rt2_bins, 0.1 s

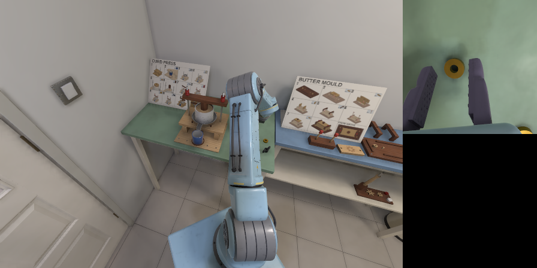R 542 -461 50, 36 -34 -87, -69 -72 0, 37. Base. Head -23 46. Camera 14 153 676, 64 -27 -72, -39 -92 0

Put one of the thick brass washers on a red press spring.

0 128 129 120 128 128 128 105 128 128 128 128 128
